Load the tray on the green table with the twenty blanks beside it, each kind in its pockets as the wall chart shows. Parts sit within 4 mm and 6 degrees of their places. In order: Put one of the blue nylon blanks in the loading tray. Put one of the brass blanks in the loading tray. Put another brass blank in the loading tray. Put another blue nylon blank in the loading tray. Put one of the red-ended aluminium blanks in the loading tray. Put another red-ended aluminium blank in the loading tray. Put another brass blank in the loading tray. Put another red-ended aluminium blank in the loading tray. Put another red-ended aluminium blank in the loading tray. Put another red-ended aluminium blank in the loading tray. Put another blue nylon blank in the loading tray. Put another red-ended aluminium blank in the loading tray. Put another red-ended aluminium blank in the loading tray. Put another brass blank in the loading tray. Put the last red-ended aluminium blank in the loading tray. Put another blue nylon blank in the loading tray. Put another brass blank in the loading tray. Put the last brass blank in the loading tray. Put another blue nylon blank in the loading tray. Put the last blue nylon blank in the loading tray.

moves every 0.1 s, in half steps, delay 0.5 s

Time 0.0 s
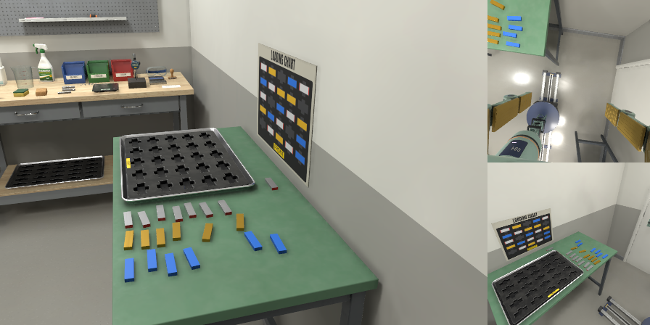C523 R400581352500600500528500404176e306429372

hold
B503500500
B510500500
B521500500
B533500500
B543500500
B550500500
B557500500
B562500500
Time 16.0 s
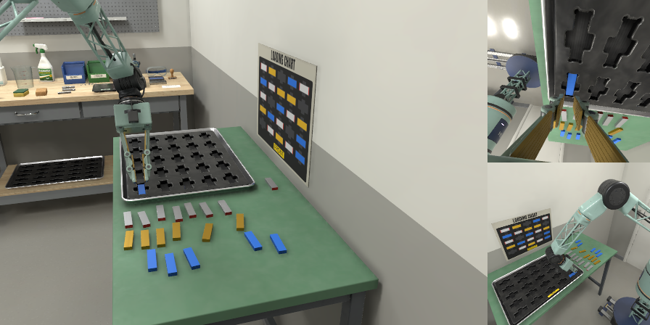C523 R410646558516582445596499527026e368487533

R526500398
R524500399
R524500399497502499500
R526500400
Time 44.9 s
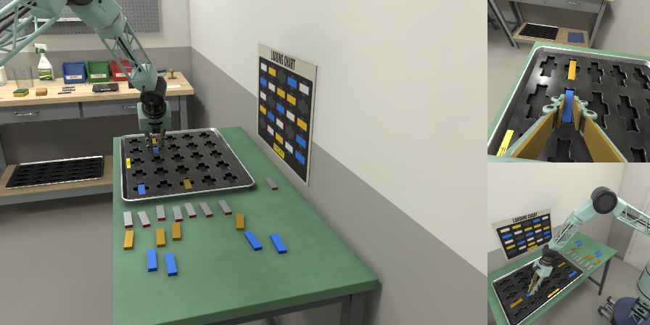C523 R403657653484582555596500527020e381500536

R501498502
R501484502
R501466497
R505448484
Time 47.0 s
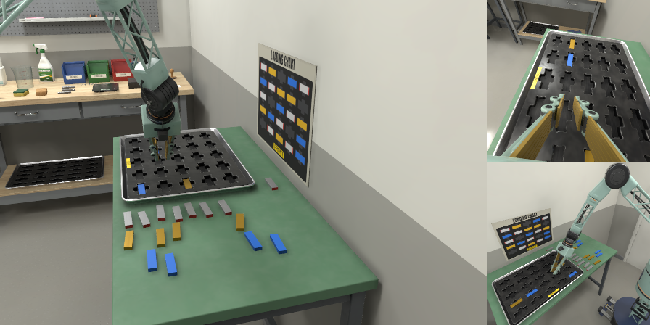C523 R421645598485581557597499526026e397474505

R533502395
R532504393
R530504394
R531504396
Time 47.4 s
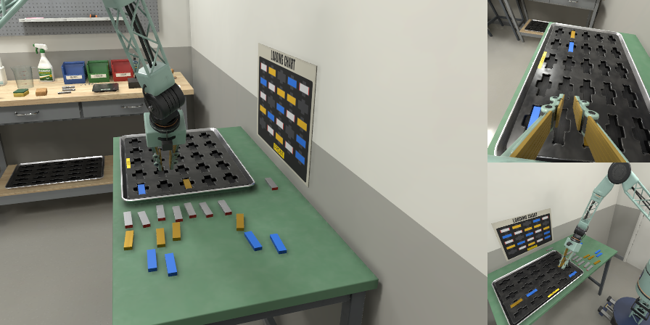C523 R429645574485581557596499526026e407469490

R533508395
R533514399
R525528419
R516538441
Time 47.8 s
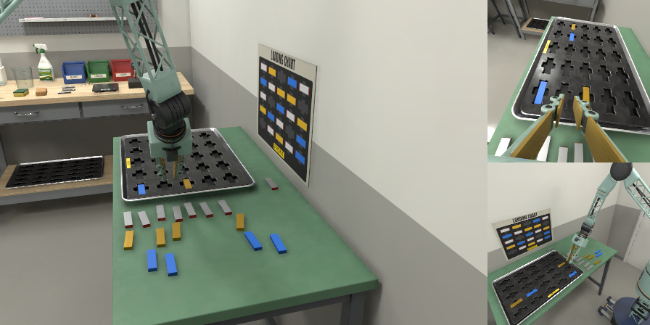C523 R435645555485581557596499526026e413467480

R509536469496500500500
R504528485
hold
R500506500
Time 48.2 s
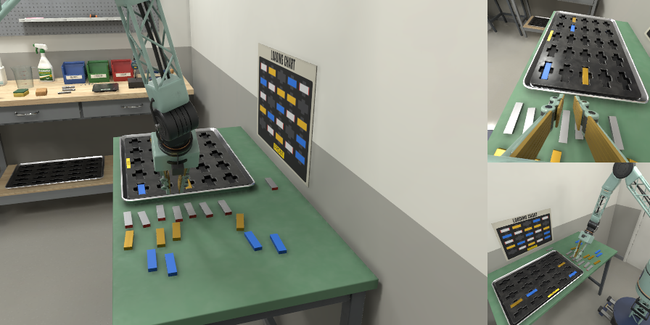C523 R443646531485581557596499526026e423467464

R500500500
hold
R500502500500500500503
R500510500
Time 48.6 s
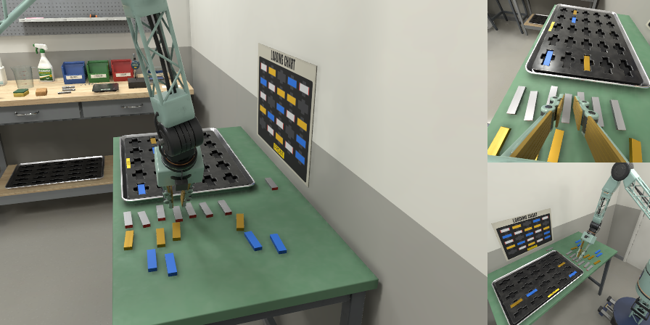C523 R445653525485582556596500527026e428471463

R500520500
R498524501
R498522501
R500514500
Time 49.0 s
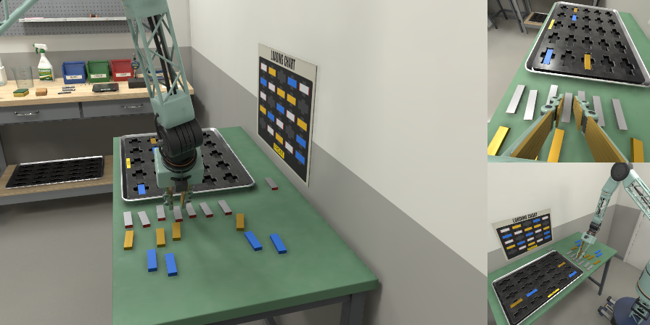C523 R445653525485582555596500527026e428471463

hold
hold
hold
R501500502500500500481
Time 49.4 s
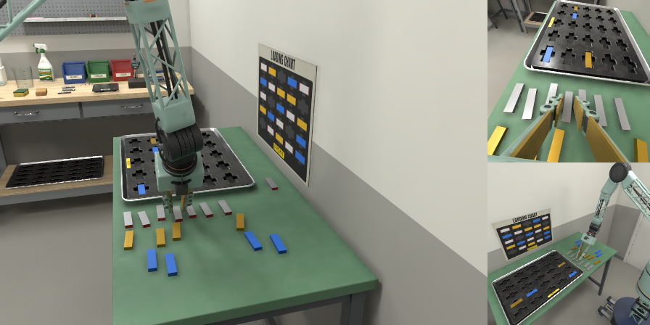C523 R445657525484582555596500527029e430474464

hold
R500500500
hold
hold
hold
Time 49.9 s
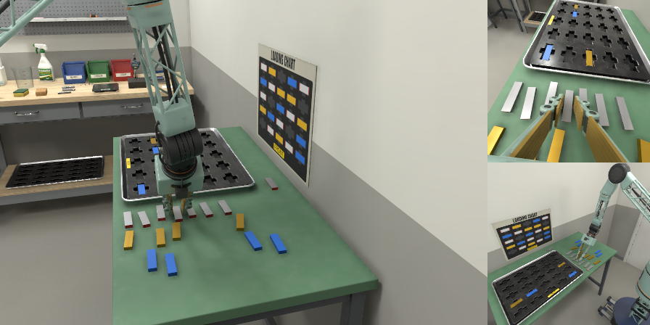C523 R445658525485582555596500527029e431475465

R500498500
R500484500
R500468504
R496450520
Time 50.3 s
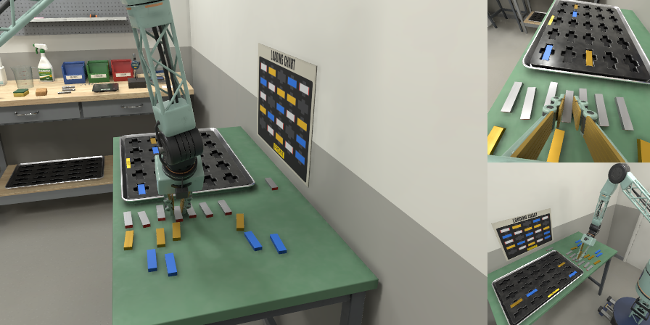C523 R445658525485582555596500527021e431475465

R492444542
R487452573
R483470596
R481488610
R482494612
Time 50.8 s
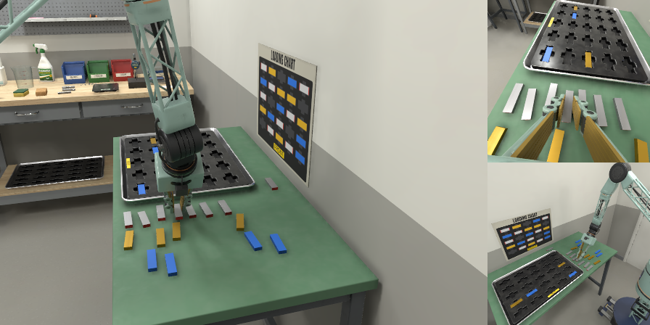C523 R445654526485582556596500526020e427470464

R482498612
R482500612
R481500610
R481498610
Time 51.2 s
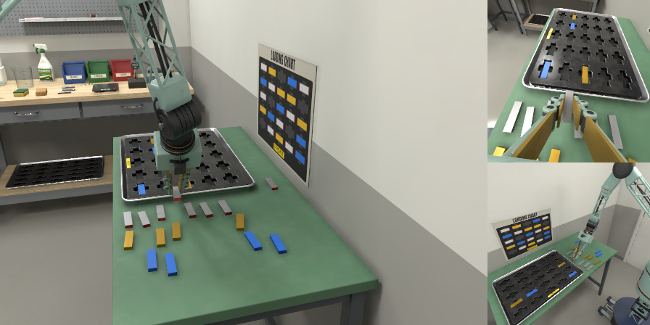C523 R442646539484582554596501527020e419466470

R482498612
R482500612
R482500612
R482500612
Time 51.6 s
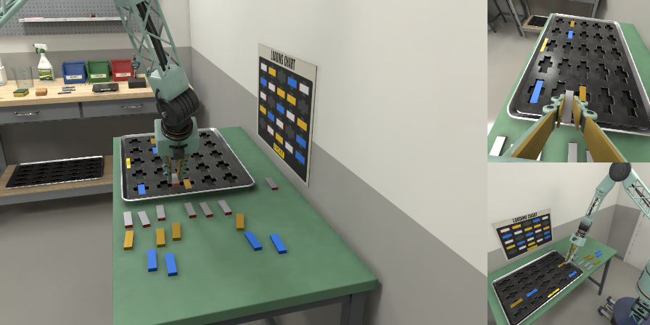C523 R438645562484583554596501527020e412469484

R482498612
R482500612
R482500612
R482500612
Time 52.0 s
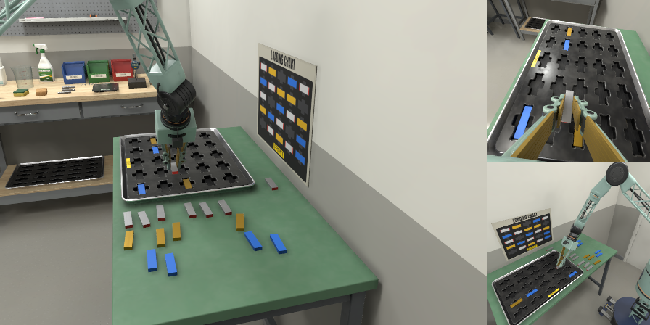C523 R433645588484583554596501527020e404475500

R482500612
R482498612
R482498612
R482498614
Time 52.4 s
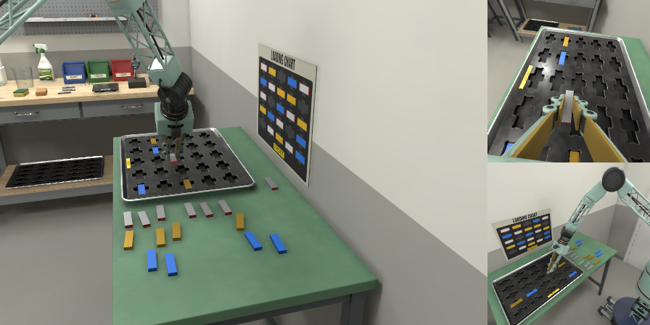C523 R428645611484583554596501527020e398481512

R482502612
R482500614
R481500614506500499500
R480500613
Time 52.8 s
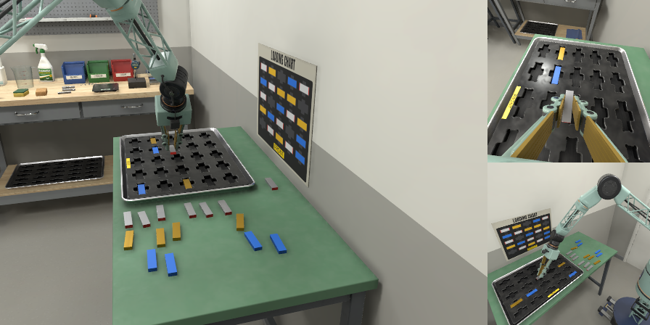C523 R425645631484583553596501527020e394488520

R480502613
R482506609
R485520592
R490530570
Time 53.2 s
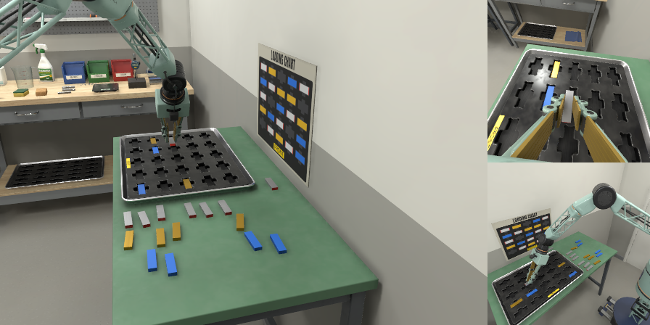C523 R420645657484583553596501527020e388502534

R494530541
R497526517
R502514504
hold
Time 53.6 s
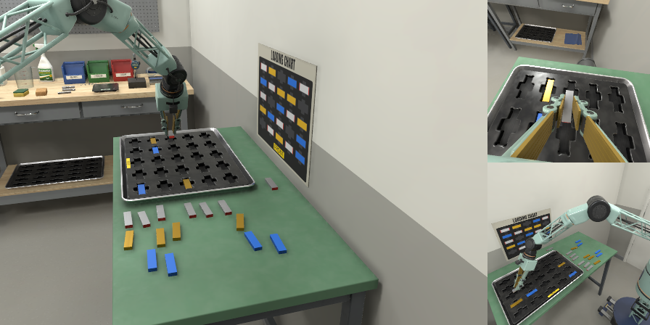C523 R416645677484584552596501528020e384514542

hold
hold
R500510500
R500518500
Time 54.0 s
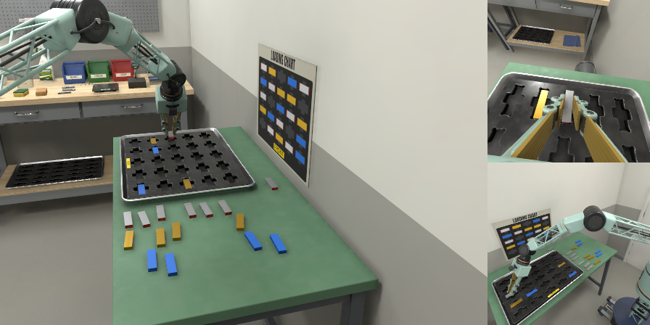C523 R414651687484582555596500527020e383525547

R498528501
R500528500
R500520500
hold
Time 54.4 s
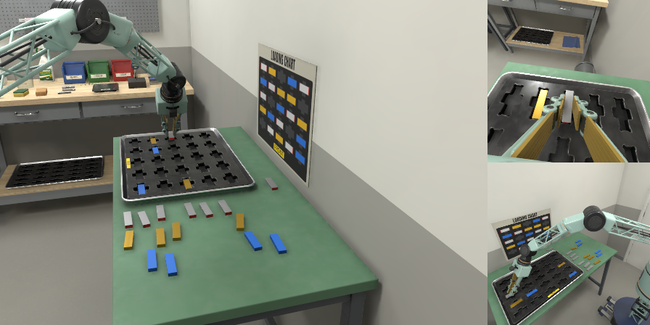C523 R414651687484582555596500527020e383525547

hold
hold
hold
hold
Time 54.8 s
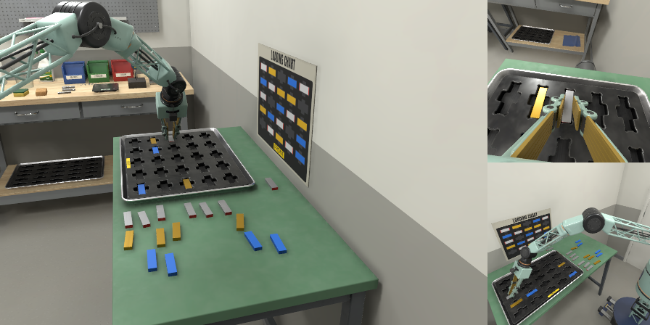C523 R414656687484582555596500527020e384528548

R500500500500500500510
R500500500500500500505
hold
hold
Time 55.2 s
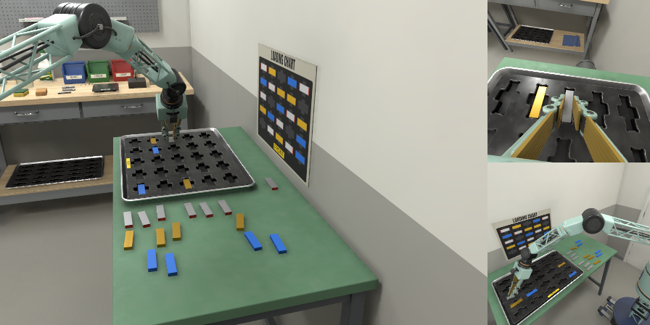C523 R414657687484582555596500527020e384529548

R500492500
R500476500
R503456492
R506442477
R513448449
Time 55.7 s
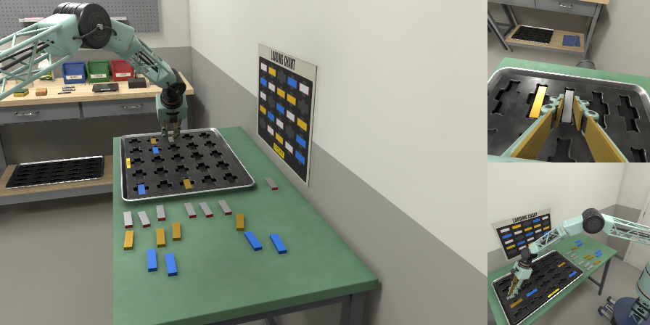C523 R414657687484582555596500527026e384529548

R518466420
R524488399498498501500
R527498391
R526500389
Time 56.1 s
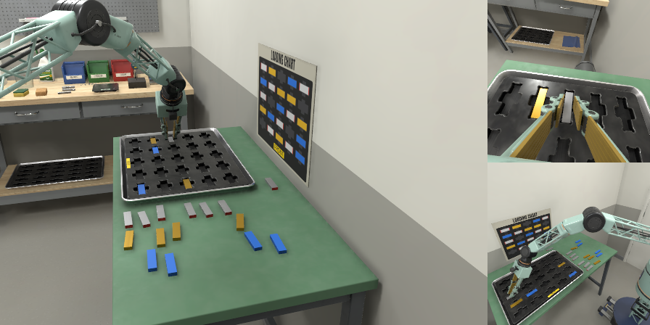C523 R414653687484582556596500527026e384525547

R526500389496496502500
R527500391
R527502391
R524504390495496503500
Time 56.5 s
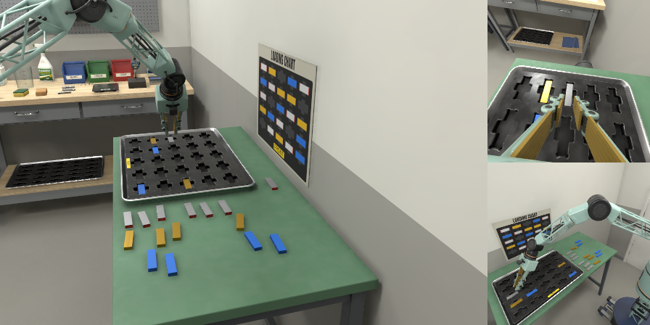C523 R418645672485581557596499527026e386509538

R526502389
R527502391
R525502392
R524504390494496501500
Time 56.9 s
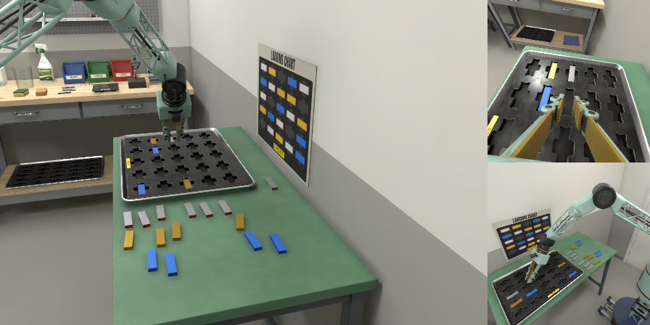C523 R425645646485581557596498528026e393493525

R526502389
R527502391496496502500
R527502391
R527504391
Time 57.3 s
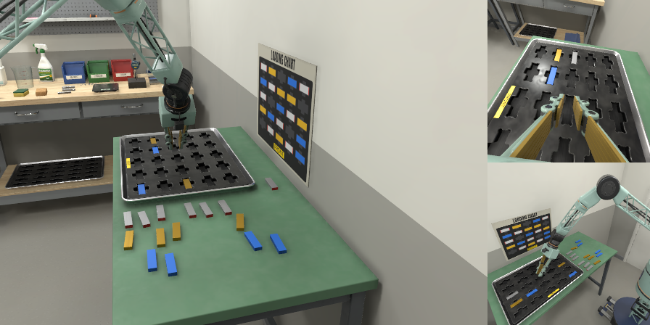C523 R430645627484581557596499528026e398487517

R525502392496496502500
R527502391
R526504389
R526502389
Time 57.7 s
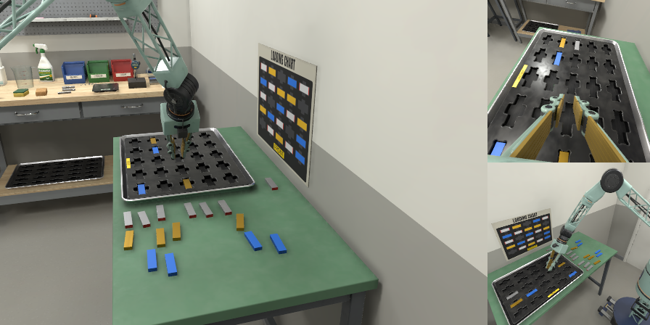C523 R435645604484581556596498529026e404480505

R527502391
R527502391496496502500
R527504391
R527504391
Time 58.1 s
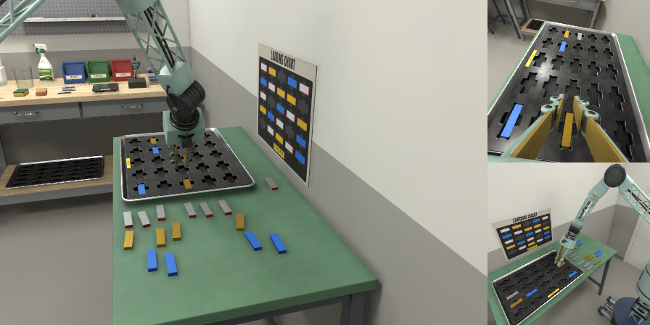C523 R442645579483581556595499530026e412474490

R527510391496498502500
R524520404
R518534424
R513538454
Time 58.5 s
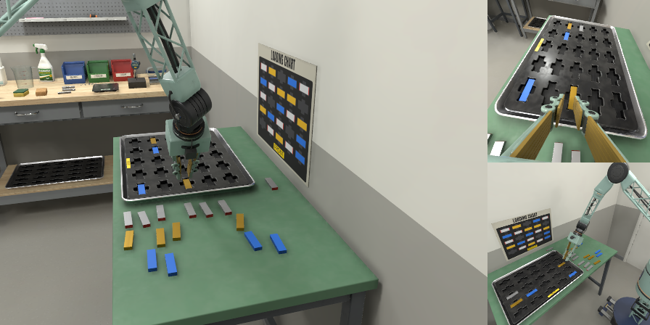C523 R447645556483581556595499531026e419470477

R506534477
R503522492496498500500
hold
hold
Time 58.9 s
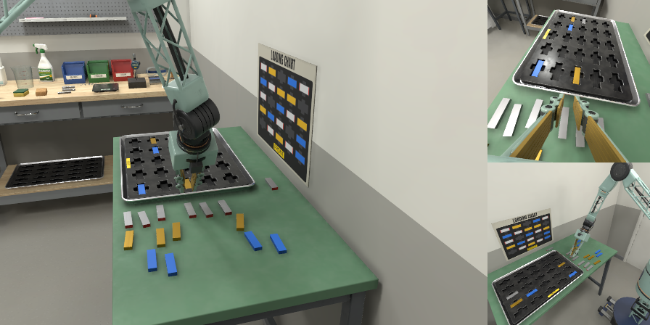C523 R452646537482581556595499532026e425470467

hold
R500512500500500500503
R500522500500502500500
R500526500
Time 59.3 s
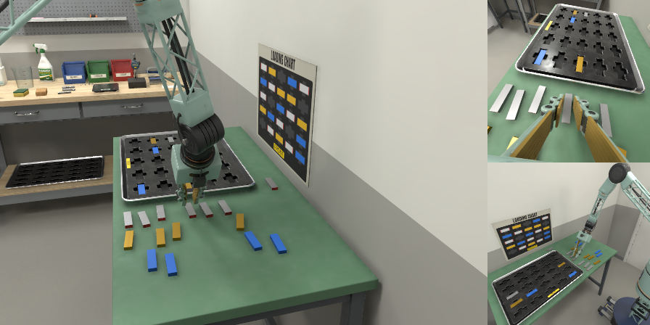C523 R454653531481581555595500533026e430475464

R497520499
R500512500
hold
R500500500
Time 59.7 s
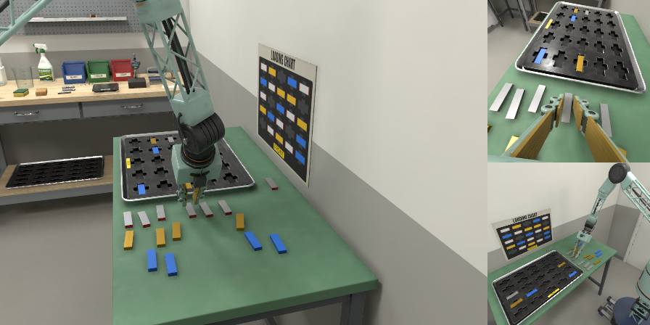C523 R454654531481582554594500533026e431475465

hold
hold
hold
R500500500500500500481
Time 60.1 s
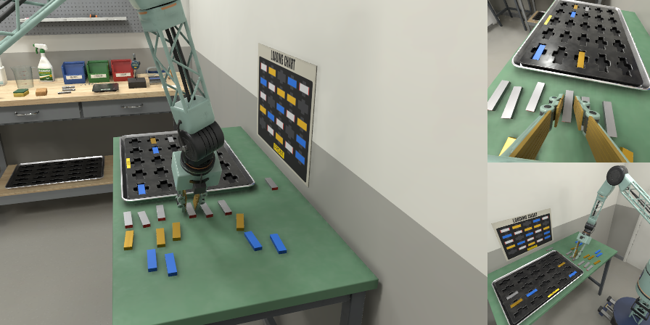C523 R454658531481582554595500532029e433478466

hold
hold
hold
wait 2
R500492500
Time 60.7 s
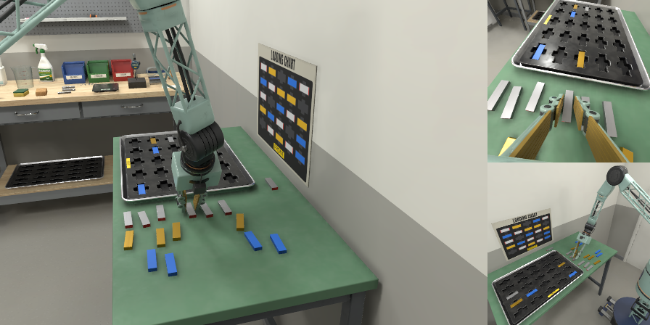C523 R454658531482582554595500532029e433478466

R501476502
R499458512
R495444531
R494446561
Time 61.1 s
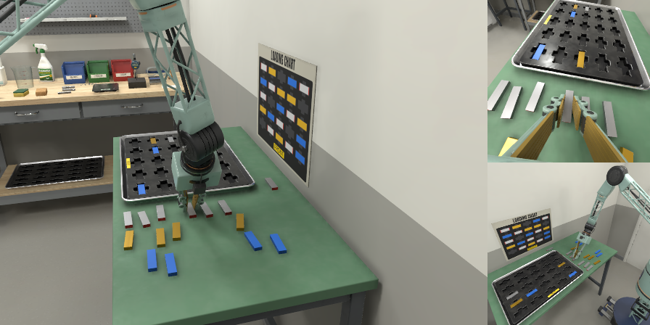C523 R454658531482582554595500532020e433478466

R493460590
R491482609
R490494616502502499500
R490498616
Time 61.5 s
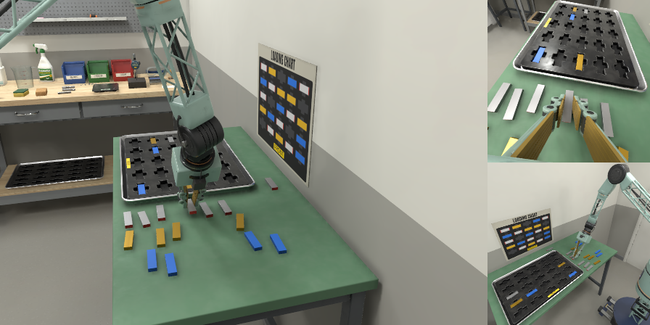C523 R454654531482582555595500532020e430475465

R490500616
R490500616
R490498616504504500500
R491498618
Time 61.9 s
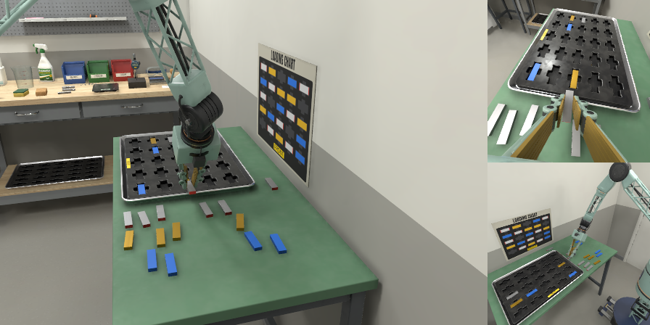C523 R452645551481583553595501533020e420472477

R491500618505504497500
R491500618
R490500616
R490500616504504498500
